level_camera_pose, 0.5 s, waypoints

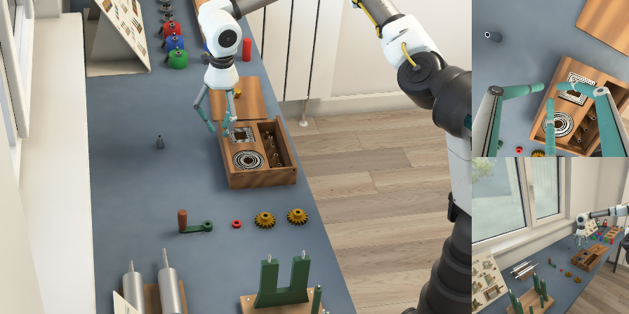R -2 1204 1539, 0 100 -1, 100 0 4, 27, tips 0 -20 199, 17 10 199, -17 10 200. Base. Camera 1287, 2 64 76, 100 -3 0
R499801635500600499600500504027t500500500i500500500m500500500 B500500500

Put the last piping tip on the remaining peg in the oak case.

R459806640500600500600500500027
